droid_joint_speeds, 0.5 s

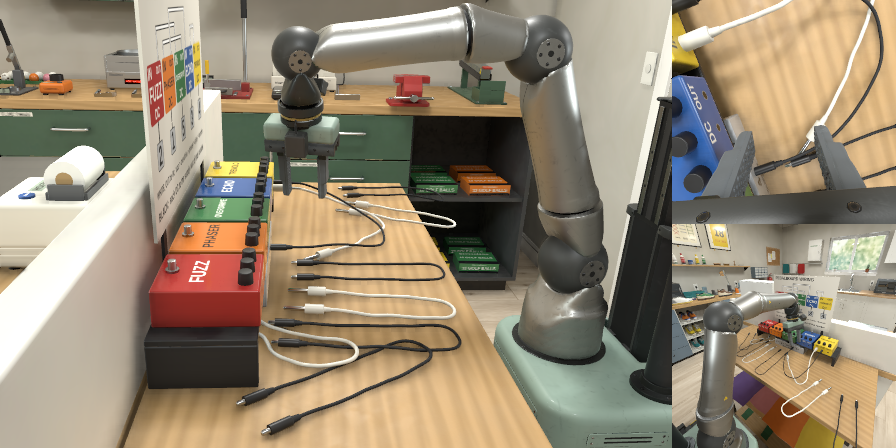R joints -12 14 -10 84 -10 86 109, 514 -9 114, -6 -21 -98, -96 26 0, 48. Torso joints 335. Camera 536 941 409, -7 -93 -35, -100 7 3

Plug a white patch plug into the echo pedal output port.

[-0.07, 0.03, -0.06, -0.05, 0.14, 0.12, 0.68, 0.51, 0.000]
